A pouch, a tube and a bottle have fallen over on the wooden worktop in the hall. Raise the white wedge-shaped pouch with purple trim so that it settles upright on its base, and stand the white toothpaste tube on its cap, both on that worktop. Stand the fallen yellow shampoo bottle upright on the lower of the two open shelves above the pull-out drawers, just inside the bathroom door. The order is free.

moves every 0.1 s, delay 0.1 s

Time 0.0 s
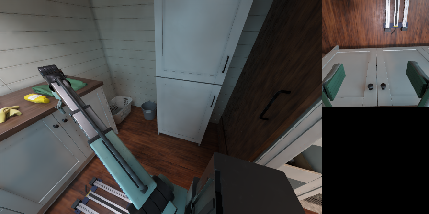C537 R359605383500600500467500406096e377558369 E429537

hold
E490498
E466494
E433489
E402483
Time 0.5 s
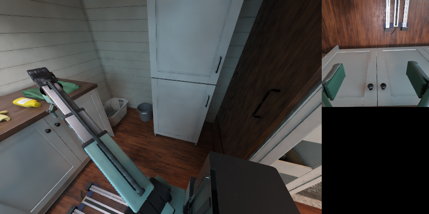C536 R347605372500600500475500403096e366559359 E425536

E381479
E375478
E386480
E412485
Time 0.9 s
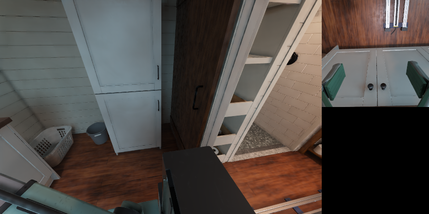C531 R296607280500600500524500403096e319561278 E396531

E448491
hold
hold
hold
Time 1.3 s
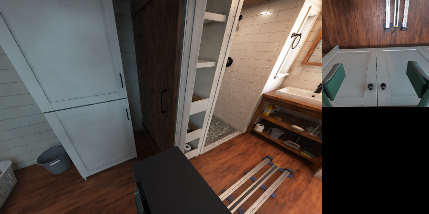C529 R289608230500600500546500411096e311562233 E383529

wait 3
E502500
E513501
E535503
E563505
